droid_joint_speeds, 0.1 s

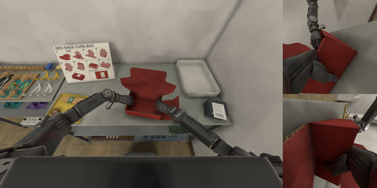R joints 6 36 -43 94 28 -13 -64, 486 -134 41, 80 -9 -59, 10 100 -1, 0, tips 16 35 103, 17 45 106, 3 42 105, -12 40 103, -24 40 92. L joints 36 31 -63 68 107 -45 -111, 497 85 28, 33 -26 -91, 24 95 -19, 5, tips 11 -22 106, 17 -39 100, 4 -40 98, -8 -40 97, -23 -57 92. Torso joints 855. Base. Head 0 56. Camera 120 0 713, 56 0 -83, 0 -100 0

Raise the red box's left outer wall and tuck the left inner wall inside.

[0.01, 0.00, -0.01, -0.01, 0.00, 0.00, 0.00, 1.00, 0.000, 0.000, 0.000, 0.000, 0.000, 0.000, 0.000, 0.000, 0.000, 0.000, 0.000, 0.000, 0.000, 0.000, 0.000, 0.04, -0.02, -0.13, -0.01, -0.22, 0.16, 0.22, 1.00, 0.000, 0.000, 0.000, 0.000, 0.000, 0.000, 0.000, 0.000, 0.000, 0.000, 0.000, 0.000, 0.000, 0.000, 0.000, 0.000, 0.000, 0.000, 0.00, 0.00, 0.00]
